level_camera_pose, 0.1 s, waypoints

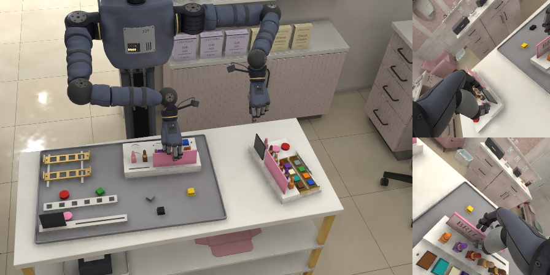R -53 1359 1261, -3 100 -2, 23 -1 -97, 24, tips 15 27 125, 24 66 125, 7 66 125, -10 41 65, -21 40 58. L 243 1270 1392, 0 100 -1, -12 1 99, 21, tips 15 -22 124, 15 -72 125, 6 -43 74, -10 -40 66, -21 -39 60. Base. Camera 1468, 3 71 70, 100 -5 0
R487840565497600498523499403024t500500500i500500500m500500500r500500500l500500500 L561818598500600499488501599021t500500500i500500500m500500500r500500500l500500500 B500500500

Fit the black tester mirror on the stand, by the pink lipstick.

R484833563496600498523499403025m500501501r500499501l500499501 Li500501500r500500499
